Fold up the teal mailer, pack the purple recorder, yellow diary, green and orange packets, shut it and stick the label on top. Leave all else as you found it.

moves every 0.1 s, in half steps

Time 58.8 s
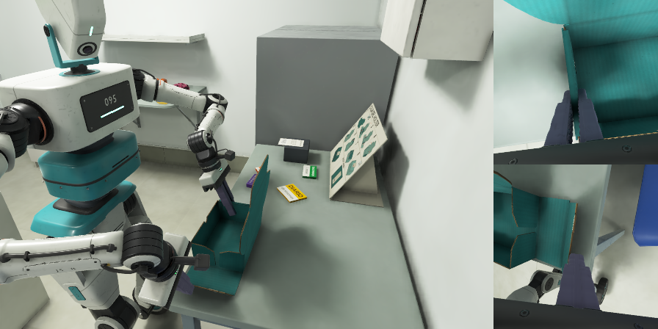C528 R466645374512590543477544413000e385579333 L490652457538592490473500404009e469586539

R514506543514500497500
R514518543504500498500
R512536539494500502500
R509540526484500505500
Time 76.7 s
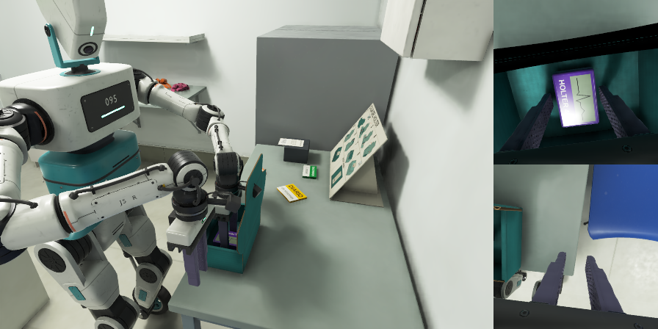C528 R474632372500600500474500404032e406572340 L487659430500600500474500403074e468586503

L500448506e513468513
L501396518500500498500
L508382540500508492500
L515400565500516490527
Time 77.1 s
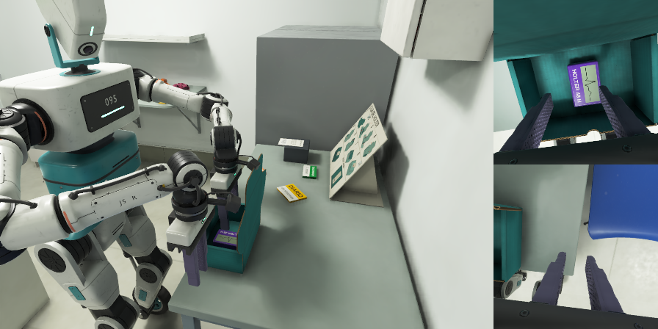C528 R473632372500600500474500404032e406573340 L488639437504600500471501404074e472578509

L530428588501528486500
L545456602499538484500
L561482607499544486500
L571502604499546488500e488490612
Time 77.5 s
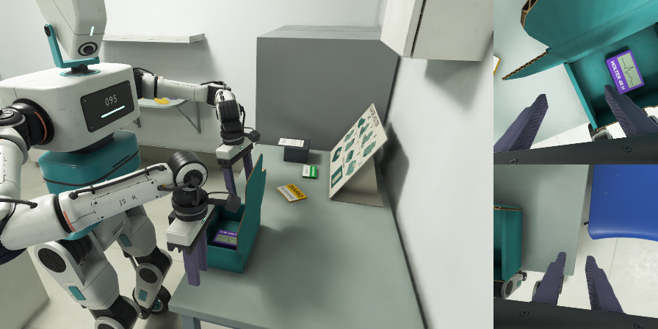C528 R473632372500600500474500404032e406573340 L499632458515599495445505417100e474573531

L577516598496546492500e481494601
L584522592494546496500
L590528587492544498500
L592530581492542500500
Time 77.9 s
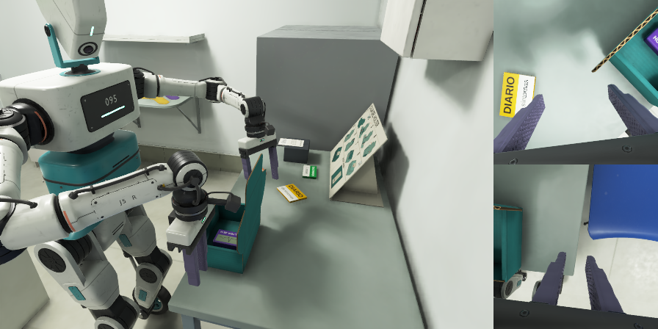C528 R474632372500600500474500404032e406572340 L515636476515598486423503436101e469573551

L594532577492538500500
L599532573492532500500
L597534571494524500500
L591532563496518498500
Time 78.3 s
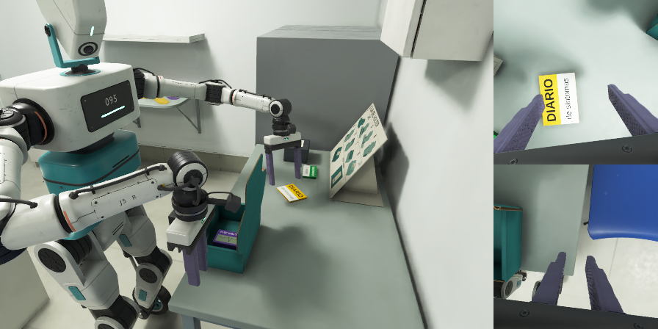C528 R474632372500600500474500404032e406572340 L536643492510597477410499457101e468576551

L558520541498510496500
hold
L502500500
hold
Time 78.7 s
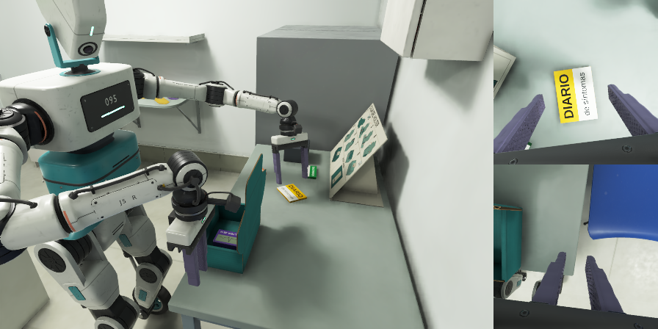C528 R473632372500600500474500404032e406572341 L543645498510596476408500461101e469577548

L500506500502500500500
L500530500502502500500
L498558498500504500500
L498564498e496522490
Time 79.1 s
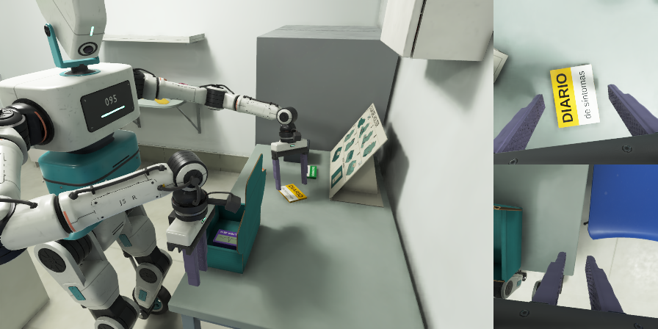C528 R474632372500600500474500404032e406572340 L543654497509597476407500463101e469579546

L500552500
L500530500
hold
hold
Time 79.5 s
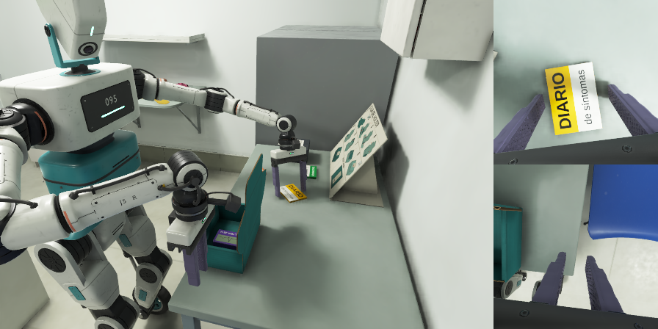C528 R474632372500600500474500404032e406572340 L543659497510597476407500463101e469582545

L500498500500500500460
hold
hold
hold
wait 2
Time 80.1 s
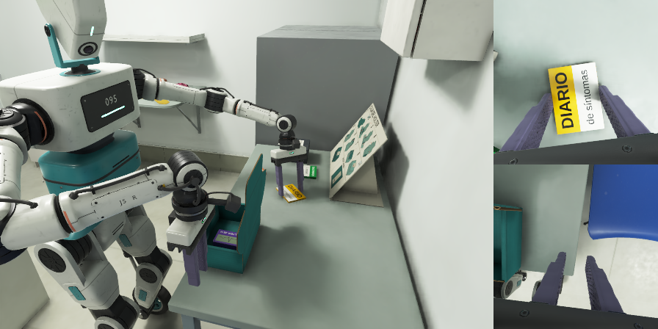C528 R474632372500600500474500404032e406572340 L543659497510597476407500463074e469582545

hold
hold
L470470497500494500500
L440440493502490500500
L416434488502482500500
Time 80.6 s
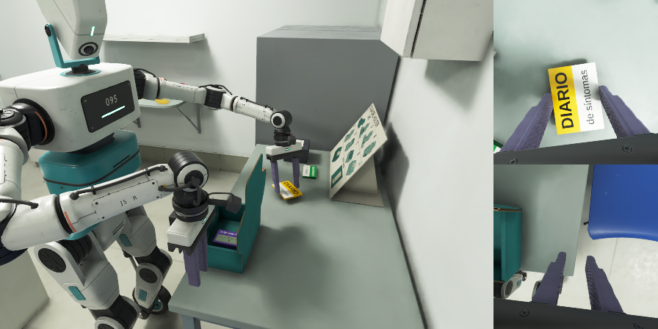C528 R474632372500600500474500404032e406572340 L537653497511597477409501459074e467580553

L403448479500472502500
L395456471500464502500e475480553
L392458461500458504500e484480533
L394458447500454504500
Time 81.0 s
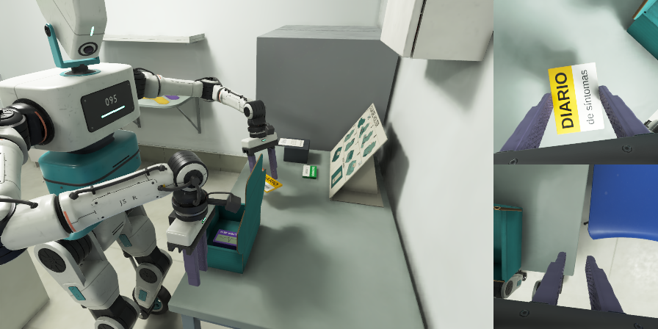C528 R474632372500600500474500404032e406573340 L518644492516597481420502440074e461576565

L401460435500452502500
L414464420500452502500
L429466406500454502500
L443474395500458500500
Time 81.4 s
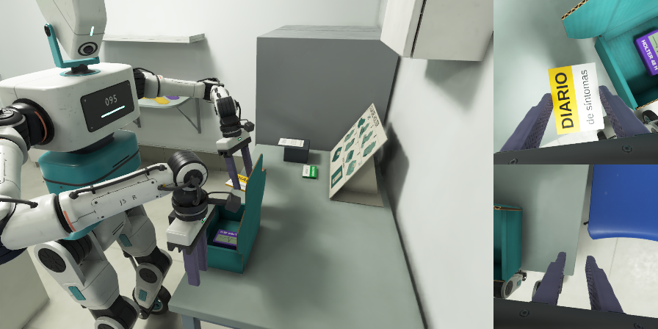C528 R473632372500600500474500404032e406572341 L498635476522597487446501416074e467576555

L453484388498462500500e540504380
L468494382498468500500e530502373
L478502381498476500500e518502371
L486510379498486500500
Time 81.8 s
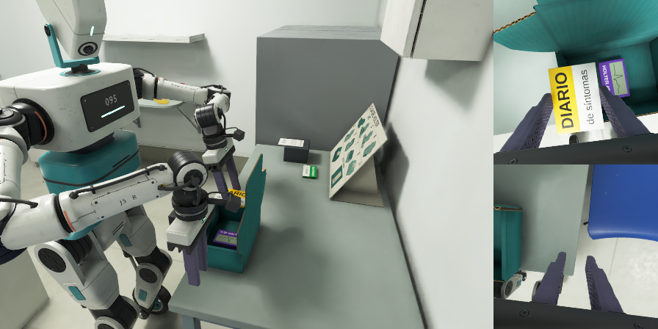C528 R474632372500600500474500404032e406572341 L489633448524597494472501404074e474576527

L492516379
L496514410
L498508460
hold
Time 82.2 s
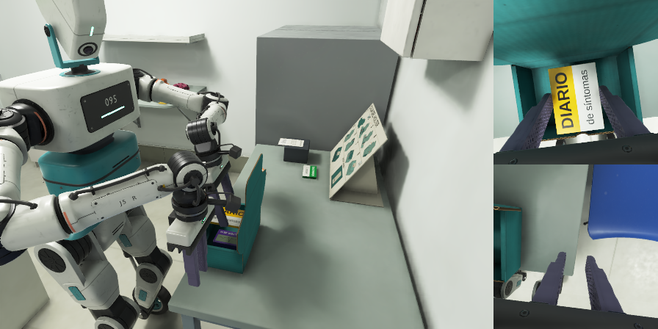C528 R474632372500600500474500404032e406573340 L487635430525597494474501403074e472577509

hold
L502504500
L502528500
L500554500
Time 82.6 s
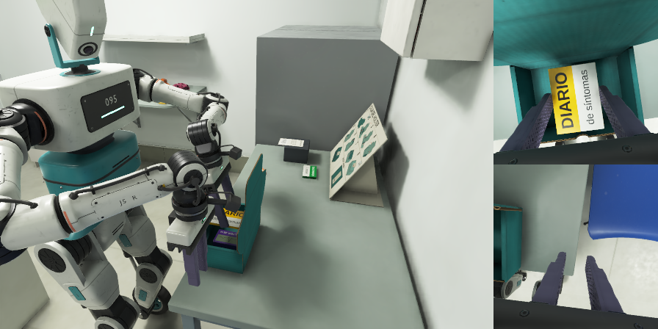C528 R473632372500600500474500404032e406573340 L488638430525597493474500403074e472579510

L500566502
L500562500e494522502
L500552500
L500540500500500500515
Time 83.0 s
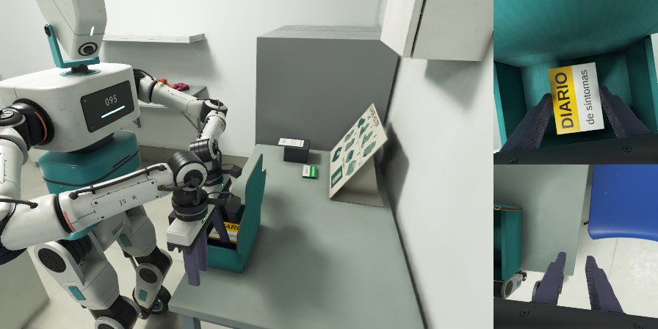C528 R474632372500600500474500404032e406573340 L488651430525597494474500403074e471584510

L498522500
L500506500
hold
hold
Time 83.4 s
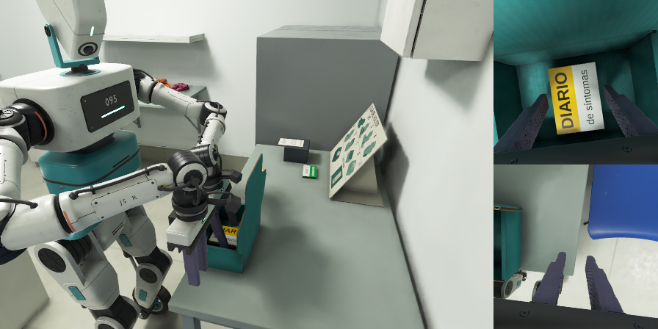C528 R474632372500600500474500404032e406573340 L488654430525597494474500403089e470586510

hold
L502444510500500498500
L505394524500500498527
L512386551502502496500
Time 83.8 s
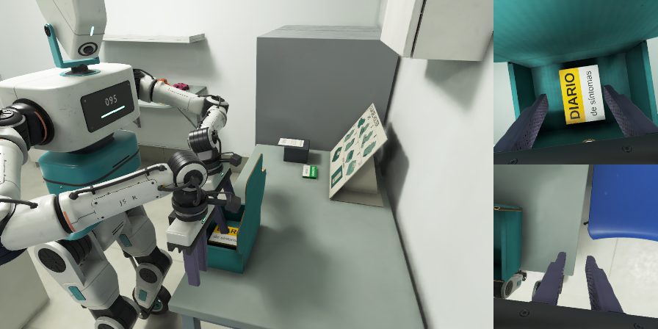C528 R474632372500600500474500404032e406573340 L488643433526596493474500403089e472581512

L520408579504506496500
L533438604504506496500e509466595
L542468616502506496500e498476612
L550490619502504496500e488484616
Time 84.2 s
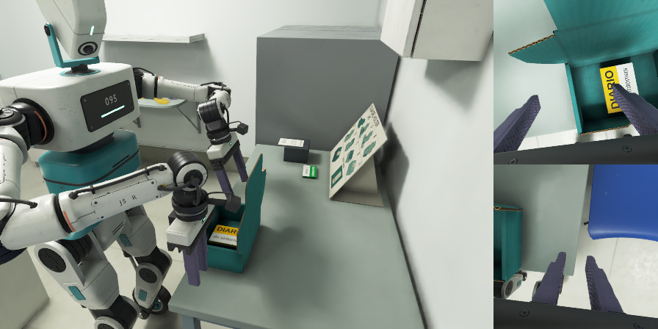C528 R474632372500600500474500404032e406572340 L495629453529596494470503405116e474574532

L558504617502504494500
L564514613500502492500
L569518612498500490500
L573522608496498490500
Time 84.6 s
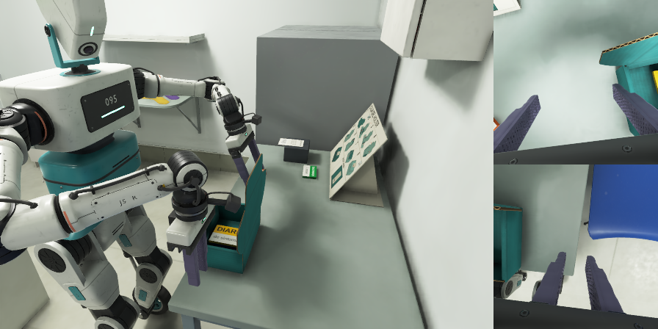C528 R474632372500600500474500404032e406573340 L508631478534594493468504405116e467574556

L577522602497496488500
L581522598497496488500e459494566
L583522596495494486500
L589520595493494486500
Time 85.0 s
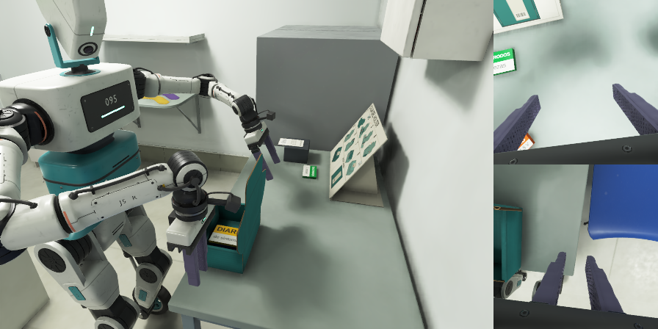C528 R474632372500600500474500404032e406573340 L528636502544589490472503404116e458574570

L592520593493494486500
L594518589495494486500
L596520585495494488500
L598518583495494488500
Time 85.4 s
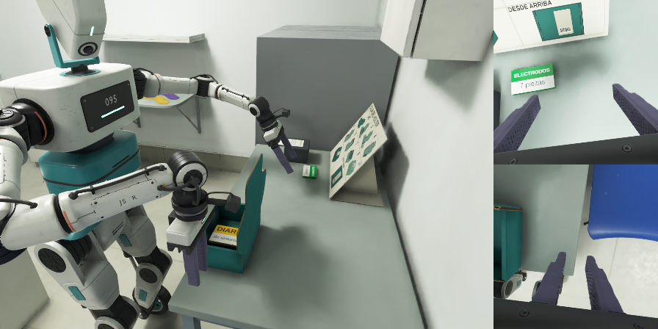C528 R473632372500600500474500404032e406573340 L549641522552584488476501403116e454575575

L598518581496494490500
L598518577498496494500e530506463
L595518571498498496500
L562510543
